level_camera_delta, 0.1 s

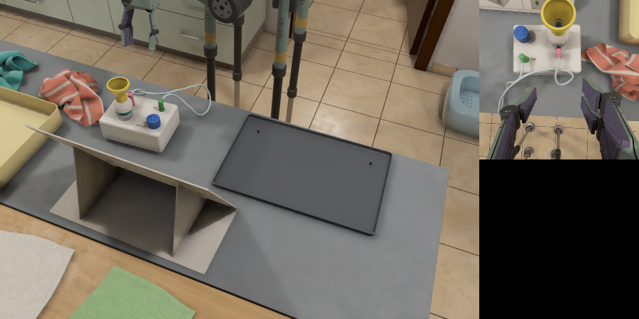R -254 718 1028, -12 93 -34, -95 0 33, 60. Camera 938, 1 76 65, 100 -2 0

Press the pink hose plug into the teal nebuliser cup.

R500499501500500500500
